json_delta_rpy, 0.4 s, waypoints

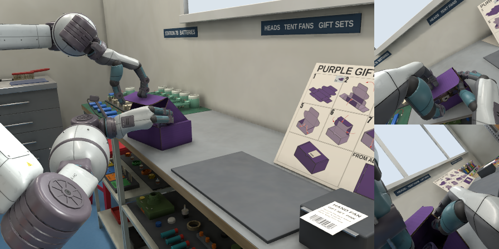R 718 -102 110, 93 31 -19, 36 -89 28, 0, tips 21 46 153, 28 66 155, 6 61 150. L 639 -16 175, 13 3 -99, -97 -18 -14, 57, tips 21 -20 153, 30 -98 155, 6 -97 154. Base. Camera 283 -1086 368, 44 86 -26, 88 -47 -6

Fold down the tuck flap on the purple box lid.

{"right": {"position": {"x": -0.4, "y": 0.0, "z": -0.4}, "rotation": {"roll": -0.3, "pitch": 0.0, "yaw": 0.2}, "thumb": {"thumb_x": -0.9, "thumb_y": 26.6, "thumb_z": -11.0}, "index": {"index_x": 0.4, "index_y": -24.6, "index_z": -10.5}, "middle": {"middle_x": 0.6, "middle_y": -3.6, "middle_z": -1.6}}, "left": {"position": {"x": 34.0, "y": 22.3, "z": 24.4}, "rotation": {"roll": -3.3, "pitch": 15.3, "yaw": -0.3}, "grip": 0.52, "thumb": {"thumb_x": 0.1, "thumb_y": 2.4, "thumb_z": 0.1}, "index": {"index_x": 0.0, "index_y": -2.7, "index_z": 0.2}, "middle": {"middle_x": 0.0, "middle_y": -0.7, "middle_z": -0.1}}, "base": {"forward": -0.1, "left": 0.0, "turn_left": 0.0}}
